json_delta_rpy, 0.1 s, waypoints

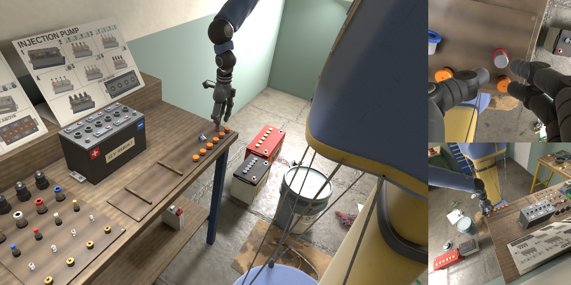R 519 -283 891, -1 -5 -100, -2 -100 5, 22, tips 0 -24 176, 15 21 178, -15 21 177. Base. Camera 167 704 1565, 28 -74 -61, -91 -41 9

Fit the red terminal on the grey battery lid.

{"arm": {"position": {"x": 6.0, "y": 0.1, "z": -12.4}, "rotation": {"roll": -0.1, "pitch": -0.2, "yaw": -0.9}, "grip": 0.11, "thumb": {"thumb_x": 0.0, "thumb_y": 4.0, "thumb_z": -1.0}, "index": {"index_x": 0.0, "index_y": -3.0, "index_z": -1.0}, "middle": {"middle_x": 0.0, "middle_y": -3.0, "middle_z": -1.0}}, "base": {"forward": 0.1, "left": -0.1, "turn_left": 0.0}}
